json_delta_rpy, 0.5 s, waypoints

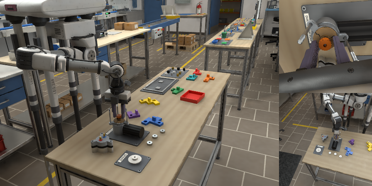R 578 -92 99, -1 -1 -100, 93 38 -1, 31. Base. Camera 1315 -788 628, -60 70 -39, 76 64 -4

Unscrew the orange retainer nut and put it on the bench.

{"arm": {"position": {"x": -0.5, "y": 0.1, "z": -0.2}, "rotation": {"roll": -0.1, "pitch": -0.4, "yaw": -26.5}, "grip": 0.19}, "base": {"forward": 0.0, "left": -0.1, "turn_left": 0.0}}
